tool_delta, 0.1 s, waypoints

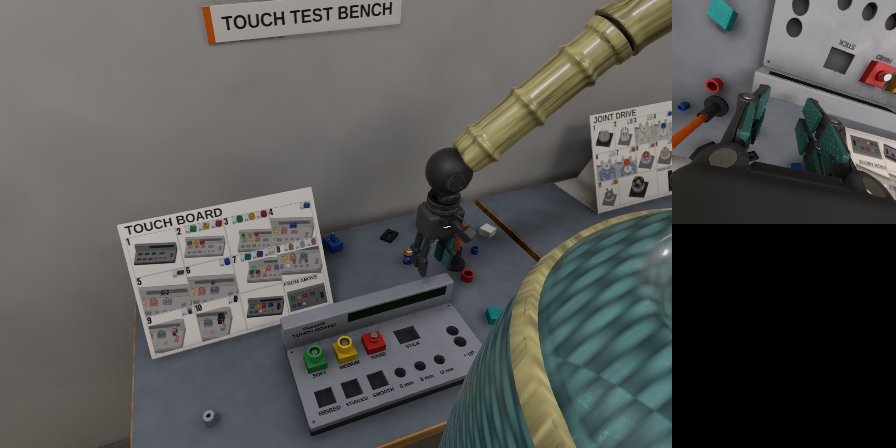R 201 640 699, -1 100 3, -94 0 -33, 45. Base. Camera 799, -1 61 79, 100 1 0

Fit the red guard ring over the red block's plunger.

R483449508501504500500 B500500499
